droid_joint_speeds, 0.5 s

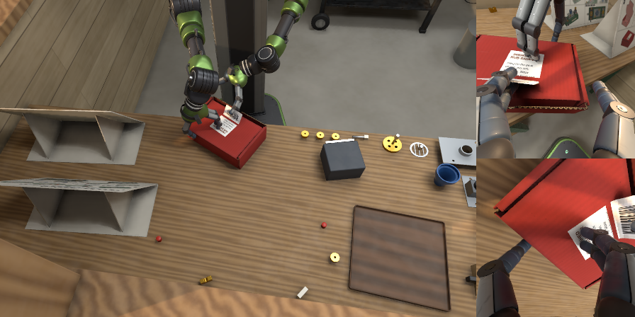R joints -4 4 88 -29 -87 -99, 497 -222 83, -3 18 -98, -23 96 18, 76, tips 0 -47 145, 12 46 146, -12 46 146. L joints -36 -8 82 76 -53 15, 397 -154 99, 57 -67 -48, -75 -66 3, 118, tips 0 69 146, 12 -66 147, -12 -67 147. Torso joints 828. Base. Camera 1211 -173 1057, -51 4 -86, 16 99 -4

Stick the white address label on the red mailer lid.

[0.00, 0.00, -0.01, 0.00, 0.01, 0.01, 0.51, 0.000, -0.002, 0.002, 0.000, 0.000, 0.002, 0.000, 0.002, 0.002, 0.01, -0.01, 0.00, 0.08, 0.01, -0.11, 0.05, 0.000, 0.000, 0.000, 0.000, -0.003, -0.001, 0.000, 0.000, 0.000, 0.000, 0.000, 0.000, 0.000]
